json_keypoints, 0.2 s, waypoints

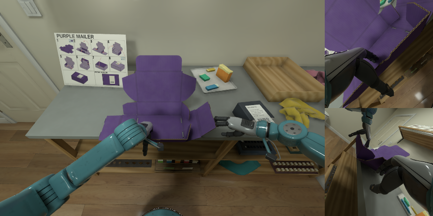R 456 -247 855, 31 37 -88, 40 79 47, 43, tips 15 20 124, 21 77 125, 4 80 125. L 424 63 822, -8 1 -100, -99 11 8, 96, tips 15 12 123, 21 -106 124, 4 -104 125. Base. Head 0 49. Camera 151 0 1347, 66 0 -75, 0 -100 0
{"right": {"points": [418.8, -291.5, 959.9, 443.5, -272.5, 839.7, 468.7, -222.5, 869.6], "thumb": [15.5, 20.4, 124.1], "index": [21.2, 77.5, 125.5], "middle": [4.2, 80.1, 125.4]}, "left": {"points": [433.3, 62.1, 941.6, 366.4, 69.4, 826.5, 481.3, 56.6, 817.3], "thumb": [14.8, 12.1, 122.7], "index": [21.2, -105.9, 124.1], "middle": [4.1, -104.4, 125.4]}, "base": [0.0, 0.0, 0.000], "head": [0.000, 0.849]}

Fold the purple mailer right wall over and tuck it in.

{"right": {"points": [424.5, -269.9, 973.9, 443.6, -258.1, 850.1, 482.6, -203.1, 884.4], "thumb": [15.0, 8.8, 124.6], "index": [21.2, 84.5, 125.5], "middle": [4.1, 84.8, 125.4]}, "left": {"points": [433.3, 62.5, 934.4, 362.3, 70.4, 821.8, 476.8, 57.2, 808.5], "thumb": [14.9, 12.2, 122.7], "index": [21.2, -105.7, 124.2], "middle": [4.9, -95.7, 127.4]}, "base": [0.0, -0.1, 0.000]}
